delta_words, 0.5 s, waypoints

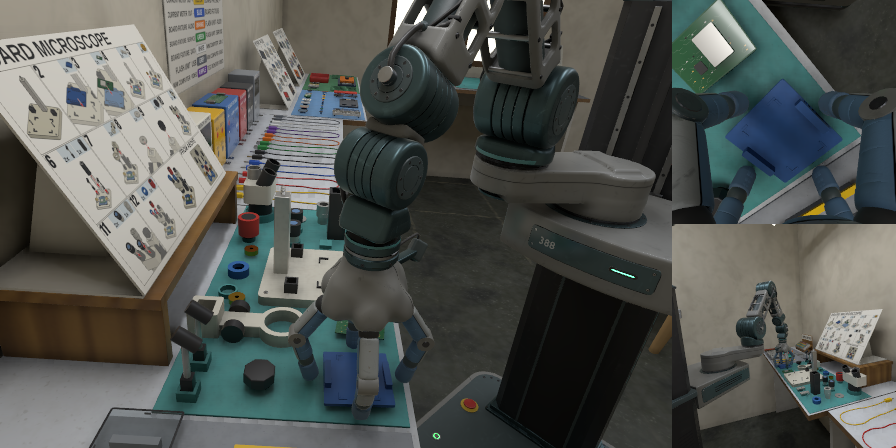R 55 407 436, 0 100 0, 4 0 -100, 95, tips 0 -57 157, 57 0 157, 0 57 157, -57 0 157. Base. Camera 1215, 3 43 90, 100 -7 0

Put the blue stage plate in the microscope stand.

R down 1 tipaway 0 open 19t500489500i494500500m500508500r507500500 B500500500
